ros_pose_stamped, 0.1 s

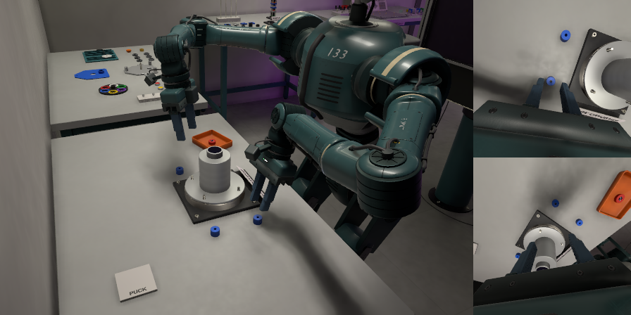R 435 -105 157, -11 10 -99, -65 -76 0, 64. L 334 130 64, 28 3 -96, 9 -100 0, 33. Base. Camera 676 739 593, -36 -78 -51, -91 40 2
right_pose: {position: {x: 0.4350, y: -0.1053, z: 0.1572}, orientation: {x: -0.936, y: 0.342, z: 0.071, w: 0.028}}
right_gripper: {position: 0.0637}
left_pose: {position: {x: 0.3343, y: 0.1303, z: 0.0641}, orientation: {x: -0.988, y: -0.045, z: -0.144, w: 0.007}}
left_gripper: {position: 0.0330}
base: {forward: 0.0000, left: 0.0000, turn_left: 0.000}

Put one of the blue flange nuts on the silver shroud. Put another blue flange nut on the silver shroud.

right_pose: {position: {x: 0.4446, y: -0.1290, z: 0.1146}, orientation: {x: -0.983, y: 0.148, z: 0.105, w: 0.018}}
right_gripper: {position: 0.0332}
left_pose: {position: {x: 0.3345, y: 0.1304, z: 0.0640}, orientation: {x: -0.988, y: -0.045, z: -0.144, w: 0.007}}
